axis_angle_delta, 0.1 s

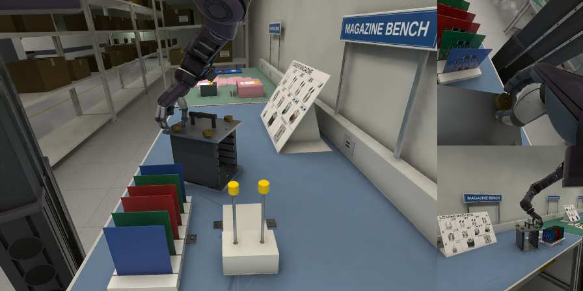R 277 -59 182, 1 1 -100, -100 -2 -1, 32, tips 13 17 105, 20 62 105, 5 62 105, -8 34 56, -18 33 50. Base. Camera 78 -677 415, 43 80 -43, 87 -49 -6

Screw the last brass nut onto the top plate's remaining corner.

position: 0.1 -0.2 0.1; rotation: -0.03 0.00 1.00 32.5; thumb: 0.0 0.0 0.0; index: 0.0 0.0 0.0; middle: 0.0 0.0 0.0; little: 0.0 0.0 -0.1
